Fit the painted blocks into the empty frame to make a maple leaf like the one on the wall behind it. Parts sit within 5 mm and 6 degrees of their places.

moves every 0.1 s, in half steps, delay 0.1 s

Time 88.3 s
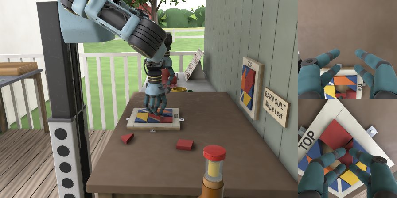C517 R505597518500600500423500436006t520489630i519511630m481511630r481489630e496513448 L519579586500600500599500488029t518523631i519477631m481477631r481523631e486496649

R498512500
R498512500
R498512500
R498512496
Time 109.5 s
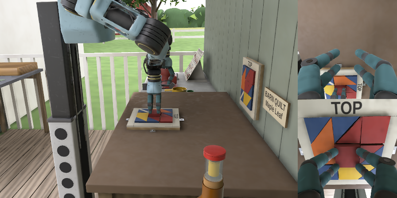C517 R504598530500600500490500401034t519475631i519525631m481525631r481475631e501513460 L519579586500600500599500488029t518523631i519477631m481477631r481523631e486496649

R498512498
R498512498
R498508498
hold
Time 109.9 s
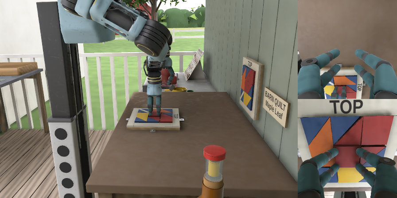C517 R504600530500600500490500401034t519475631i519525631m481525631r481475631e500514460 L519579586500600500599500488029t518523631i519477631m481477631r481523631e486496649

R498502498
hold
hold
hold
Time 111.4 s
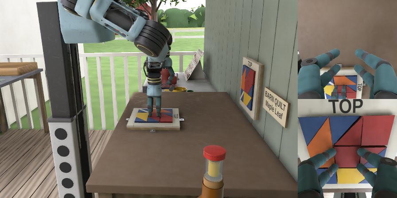C517 R504601530500600500490500401046t519468631i519530631m481530631r481470631e500514460 L519579586500600500599500488029t518523631i519477631m481477631r481523631e486496649

R501472484m500503500r500497500
R503472466
R505474437
R506474411
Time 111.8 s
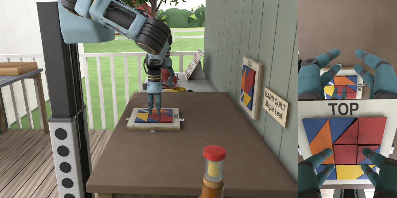C517 R504597528500600500490500401058t519463631i519537631m481537631r481463631e501512457 L519579587500600500599500488029t518523631i519477631m481477631r481523631e486496649

R509468389
R510462377
R511458369
R511456367498500500500
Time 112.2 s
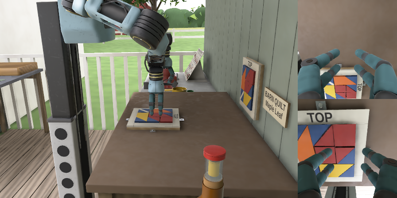C517 R506592511500600501490501401058t519463631i519537631m481537631r481463631e497505442 L519579586500600500599500488029t518523631i519477631m481477631r481523631e486496649

R509456365
R509458367e424442408
R510460377
R509464391
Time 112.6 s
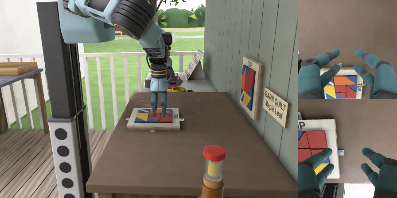C517 R508584489500600501490501401058t519463631i519537631m481537631r481463631e486496424 L519579586500600500599500488029t518523631i519477631m481477631r481523631e486496649

R507472415
R505480439
R501488466
R501494484
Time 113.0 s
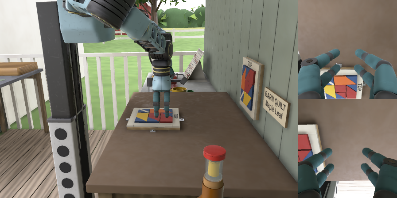C517 R509579473500600501490501401058t519463631i519537631m481537631r481463631e474490414 L519579586500600500599500488029t518523631i519477631m481477631r481523631e486496649

hold
hold
hold
hold
hold
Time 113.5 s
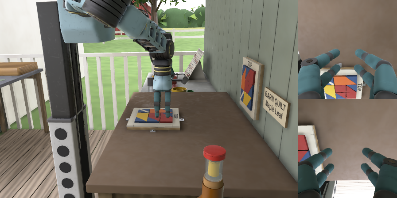C517 R510579471500600500490500401058t519463631i519537631m481537631r481463631e473489413 L519579586500600500599500488029t518523631i519477631m481477631r481523631e486496649

hold
R496500502
hold
hold
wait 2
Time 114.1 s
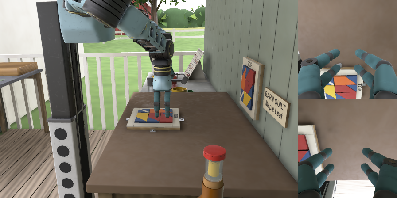C517 R509579472500600500490500401058t519463631i519537631m481537631r481463631e473490414 L519579586500600500599500488029t518523631i519477631m481477631r481523631e486496649

hold
hold
hold
hold
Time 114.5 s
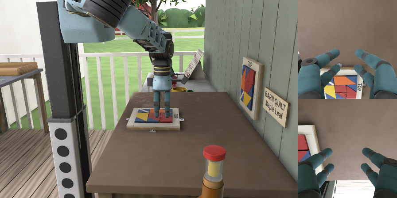C517 R509579472500600500490500401058t519463631i519537631m481537631r481463631e473490414 L519579586500600500599500488029t518523631i519477631m481477631r481523631e486496649

hold
hold
hold
hold
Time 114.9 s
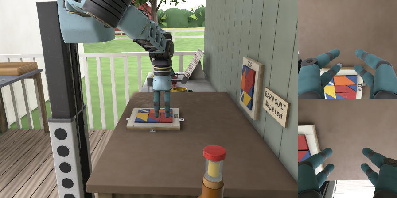C517 R509579472500600500490500401058t519463631i519537631m481537631r481463631e473490414 L519579586500600500599500488029t518523631i519477631m481477631r481523631e486496649

done
